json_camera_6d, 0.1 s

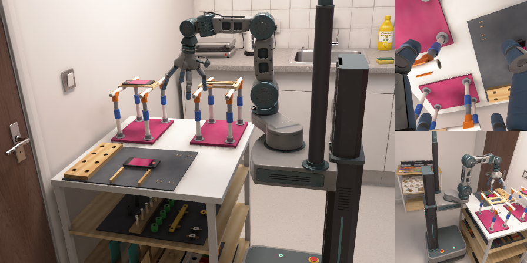R -55 -191 1759, -11 87 48, -98 0 -22, 160, tips 0 -90 157, 90 0 158, 0 90 158, -90 0 158. Base. Camera 1578, -6 -92 -38
{"arm": {"position": [-0.055, -0.191, 1.759], "rotation": [0.194, 0.493, -0.848, -0.975, 0.005, -0.221], "gripper": 0.160, "thumb": [0.000, -0.090, 0.157], "index": [0.090, 0.000, 0.158], "middle": [0.000, 0.090, 0.158], "ring": [-0.090, 0.000, 0.158]}, "base": [0.000, 0.000, 0.000]}

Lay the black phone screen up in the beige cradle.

{"arm": {"position": [-0.094, -0.153, 1.741], "rotation": [0.114, 0.442, -0.890, -0.992, -0.001, -0.127], "gripper": 0.160, "thumb": [0.000, -0.090, 0.157], "index": [0.090, 0.000, 0.158], "middle": [0.000, 0.090, 0.158], "ring": [-0.090, 0.000, 0.158]}, "base": [0.000, 0.000, 0.000]}
